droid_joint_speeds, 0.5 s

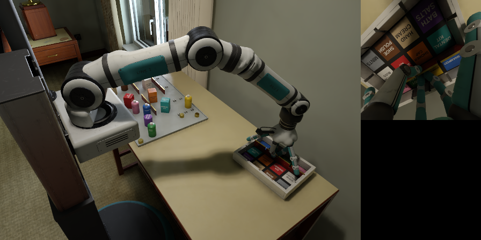R joints 27 68 60 -2 55 -31, 660 -314 51, -5 0 -100, 100 8 -5, 10, tips 0 -9 146, 114 -37 128, 8 13 146, -8 12 146, -114 -37 128. Torso joints 773. Base. Camera -44 -661 799, 43 64 -64, 83 -55 0

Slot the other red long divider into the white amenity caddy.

[-0.20, -0.44, 0.54, 0.01, -0.11, 0.21, 0.87, 0.000, -0.011, -0.001, -0.002, 0.002, 0.002, -0.001, -0.003, 0.000, -0.001, -0.001, 0.000, 0.002, 0.002, 0.002, 0.000, 0.000, 0.000, 0.000]
